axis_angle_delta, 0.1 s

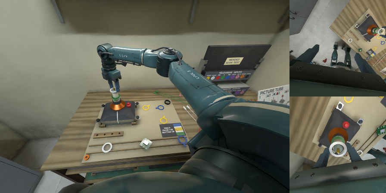R 607 -175 255, 1 0 -100, -96 -27 -1, 53. L 500 182 564, 0 0 -100, 0 -100 0, 110. Base. Head -34 39. Camera 100 -49 581, 64 -44 -62, -57 -82 0

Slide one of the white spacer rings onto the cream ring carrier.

right position: 0.0 0.0 -2.2; gripper: 5.2
left position: 0.0 0.0 0.0
base: 0.0 0.0 0.0
head: 0.1 0.0
